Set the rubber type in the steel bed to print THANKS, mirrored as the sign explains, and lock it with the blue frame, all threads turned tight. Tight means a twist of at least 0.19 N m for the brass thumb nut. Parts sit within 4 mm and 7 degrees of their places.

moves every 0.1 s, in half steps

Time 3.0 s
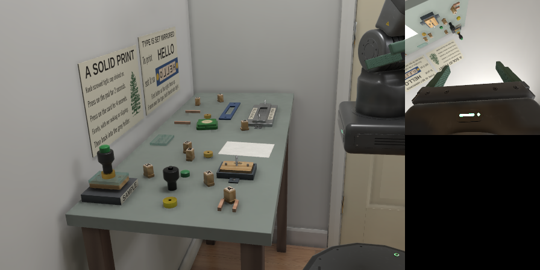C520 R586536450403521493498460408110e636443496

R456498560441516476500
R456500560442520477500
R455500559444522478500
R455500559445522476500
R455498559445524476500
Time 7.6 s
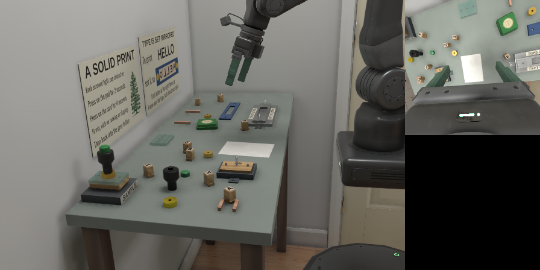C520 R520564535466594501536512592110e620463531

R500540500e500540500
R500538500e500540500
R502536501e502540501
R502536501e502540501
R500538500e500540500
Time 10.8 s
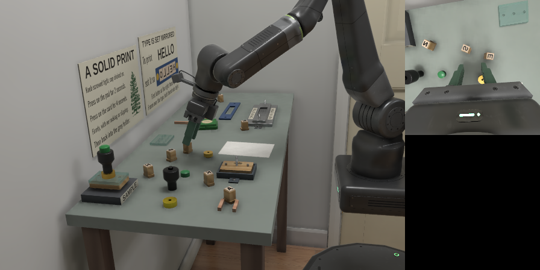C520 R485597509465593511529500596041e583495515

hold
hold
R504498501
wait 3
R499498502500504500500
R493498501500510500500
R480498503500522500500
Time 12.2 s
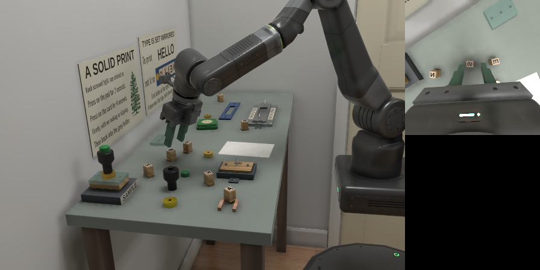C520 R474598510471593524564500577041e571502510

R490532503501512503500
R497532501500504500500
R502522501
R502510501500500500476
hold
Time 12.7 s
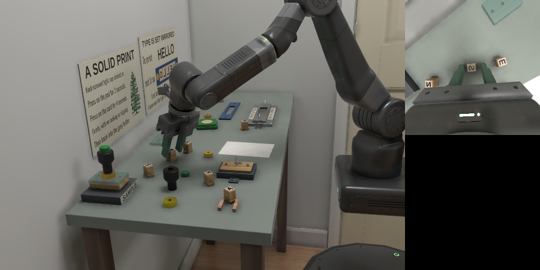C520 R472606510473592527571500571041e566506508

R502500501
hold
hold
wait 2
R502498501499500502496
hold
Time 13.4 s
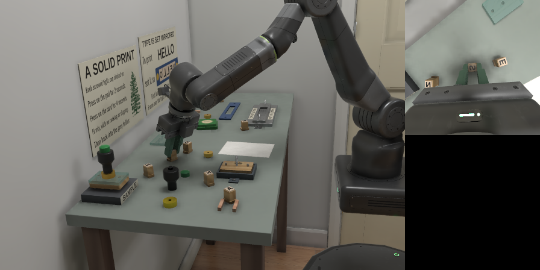C520 R472606510473592527571500571019e566506508

hold
R504492501
R503484503
R506464507500496500500
R511446511500492500500
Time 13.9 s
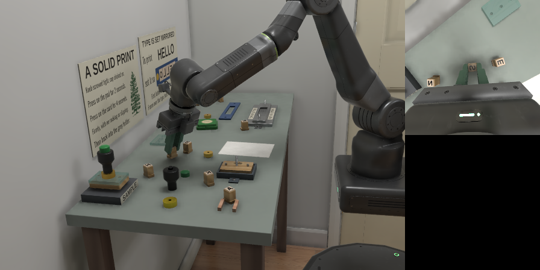C520 R472602510472592527570500572019e568504509

R527438528500480500500
R544440546500466500500
R564456567500452500500
R578476581500440500500
R585490590501434498500
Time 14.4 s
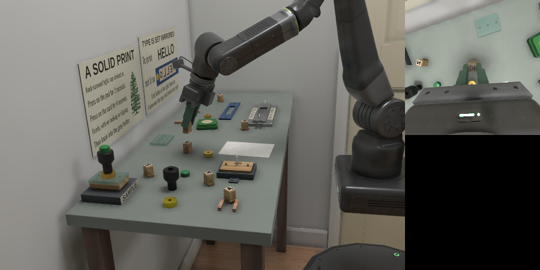C520 R484590522465592517545500590019e588492521

R586496591501434498500
R583498587500434500500
R580498584502436501500
R579498583503436499500
R578500581503436499500
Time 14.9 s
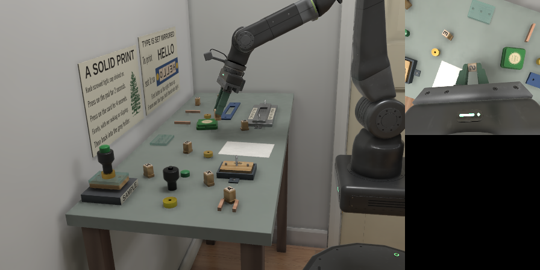C520 R508589549462592491478500598019e607486533

R580500584501434498500
R583500587501432498500
R585500590501430498500
R586500591503430499500
R583502587503432499500
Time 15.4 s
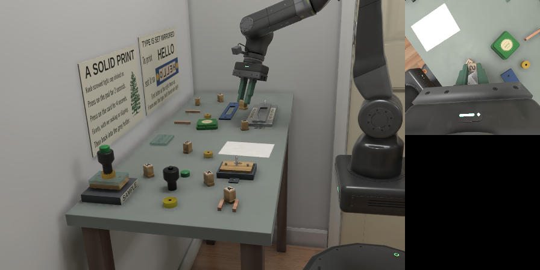C520 R531589573474592471424499565019e609486541

R579504583501436498500
R565512569501446496500
R548526552501460496500
R529534529501476498500
R513538512501490498500
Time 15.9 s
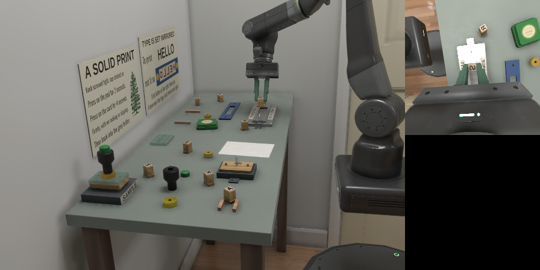C520 R546594590489592462404500527019e603489551

R503532503
R502518501
R503508499
hold
hold
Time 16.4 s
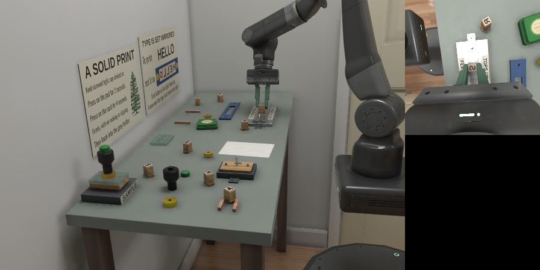C520 R547599590490592463403500526019e600490553

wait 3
R499498497
hold
hold
R501500498
hold
R499502497
R497506497
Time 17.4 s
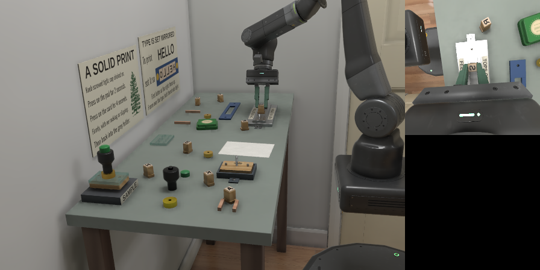C520 R547599590490592463403500526019e600490553

R497508497500498500500
R499508497
R498510499
R501510498
R500512496
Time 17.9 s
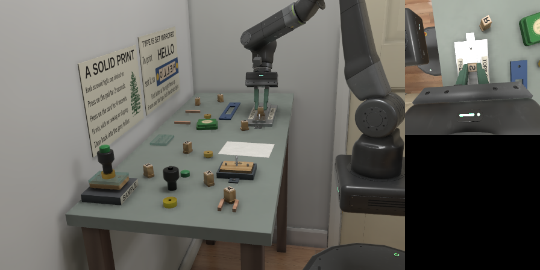C520 R546602590491592463403500525019e598490554

hold
R500504494
R500502494499500502511
hold
hold
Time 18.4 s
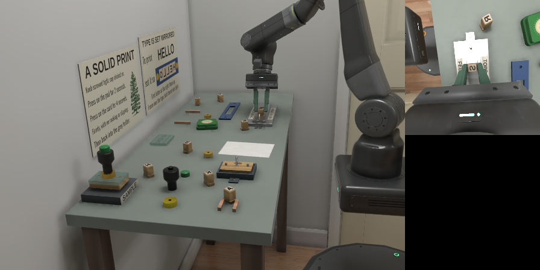C520 R546603589491592463403500525030e598490555

hold
hold
R500498500
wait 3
R501494498
R501486498
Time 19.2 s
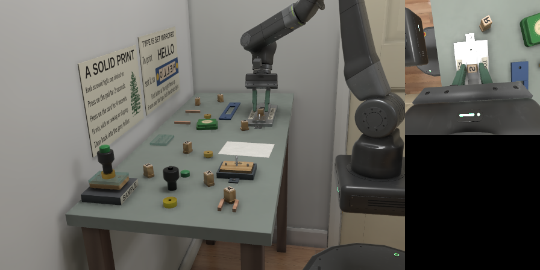C520 R546603589490592463403500525030e598490554

R500470496
R499458491500502500510
R493458475500506500500
R483464457503510499500
R472478431503514499500
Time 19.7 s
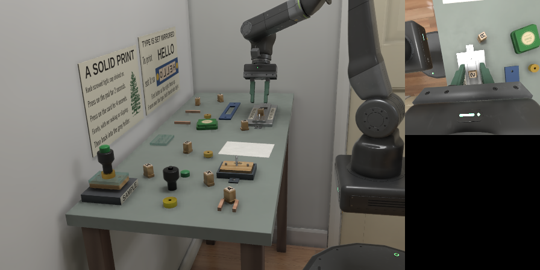C520 R543592582489593465405500531040e604488548

R464490408503520499500
R459496393503522499500
R457498388501524498500
R456500385501526498500
R456500385502524501500
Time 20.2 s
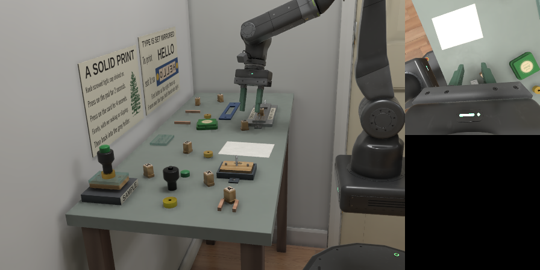C520 R531592552483594470414501551040e610485537

R454498384502524501500
R453500386500526500500
R453500386499526502500
R455498387499524502500
R456498385499524502500
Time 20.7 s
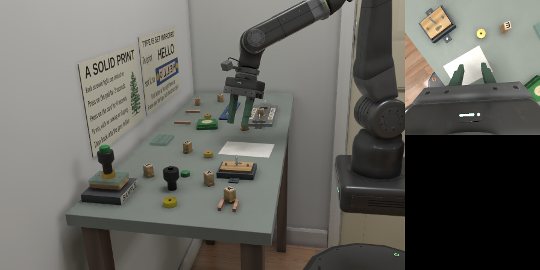C520 R519592520476594476428500570040e611485530

R453500386499526502500
R453500386499526502500
R453500386497524501500
R453500386497524503500
R452500388499524504500
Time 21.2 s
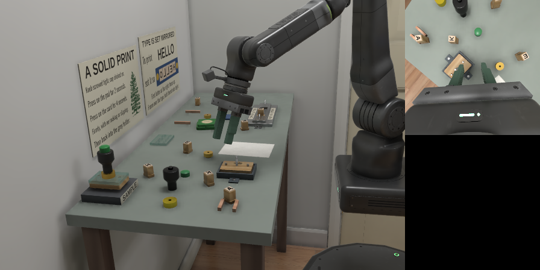C520 R506592489470594482447500585040e601488520

R457504397499522504500
R463512410497520503500
R472518435497514503500
R483520461499508502500
R491514484
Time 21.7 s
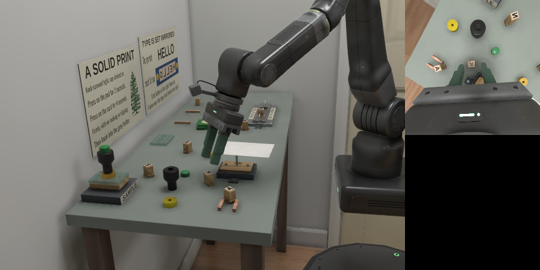C520 R498596469466593486460499591040e591493508

R497508497
R501502503497500501500
hold
R502498501
hold
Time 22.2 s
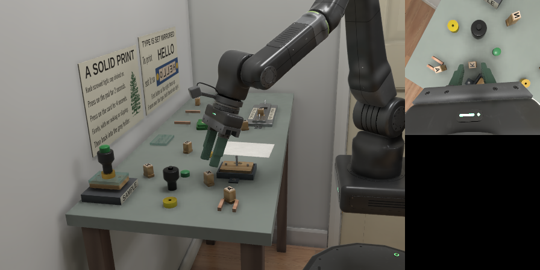C520 R498597469466593485460500591040e591493508

hold
hold
hold
R501498503
R502498505
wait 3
R502502501
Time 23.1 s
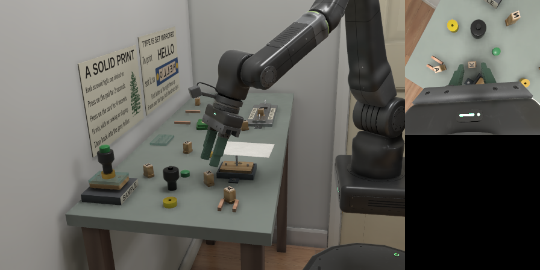C520 R498597470466593485460500591040e591493508

R502506501
R502518501
R502528501500502500500
R504532501
R504530501
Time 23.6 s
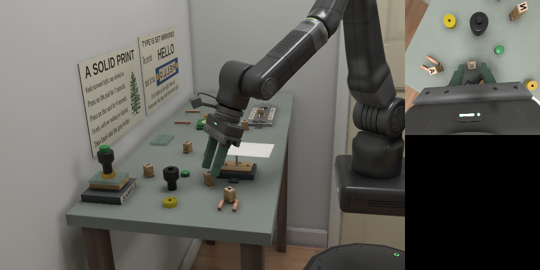C520 R498604470466593485460500592040e588494506

R501520503
R501510503
hold
R502500501
R502498501500500500476
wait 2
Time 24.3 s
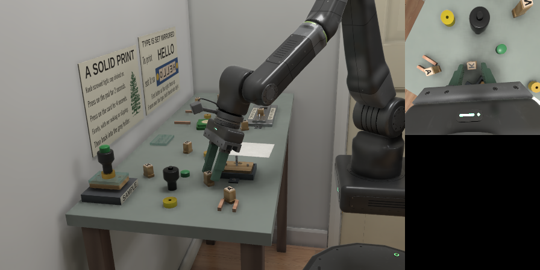C520 R498606470466593485460500592040e587495505

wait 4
R501498503500500500496
hold
hold
R502494501
R502484501
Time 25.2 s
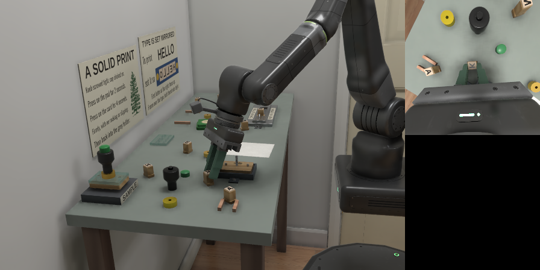C520 R498606470466593485460500592019e587495505

R502464505500498500500
R506448513500496500500
R514438534500494500500
R524440559500490500500
R535456585500484500500
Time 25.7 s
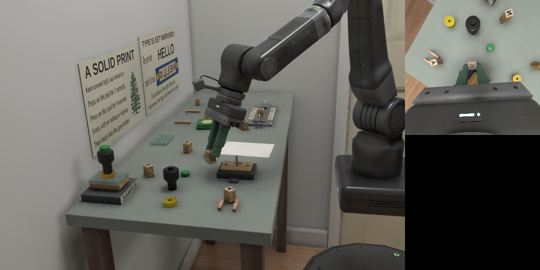C520 R501593477467593484456500590019e596490513

R541476603500478500500
R546490611500476500500
R547496614500478500500
R546500616502478501500
R546500617503476499500
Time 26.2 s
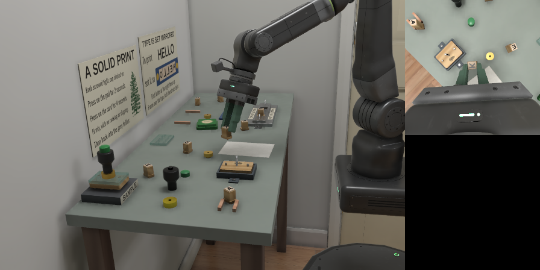C520 R513589507470592476438500578019e609486527

R546500616501476498500
R546500616501476498500
R546500617503476499500
R546500617503476499500
R546502616503476499500
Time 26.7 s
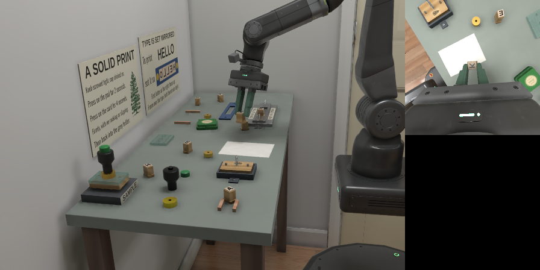C520 R526589539477593470421500561019e614485533

R546502616500476500500
R546500617501476498500
R546500617503478499500
R546502617503476499500
R544502617501476498500
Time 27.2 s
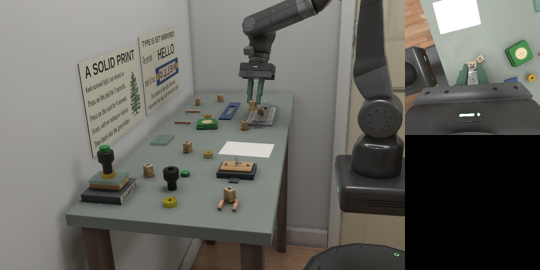C520 R538589571484593466409499542019e609486541

R542504610501478498500
R540506600503480499500
R531518577503484499500
R521530554501490498500
R511536530501494498500
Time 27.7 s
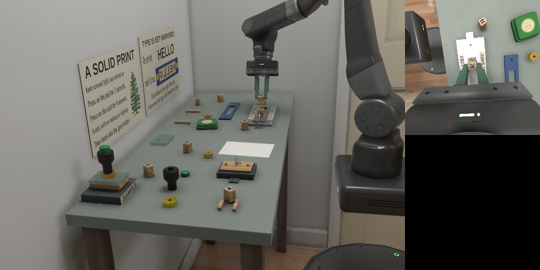C520 R547593595490593464404500527019e602489554

R504536510
R502526501
R501514498
hold
R501500498
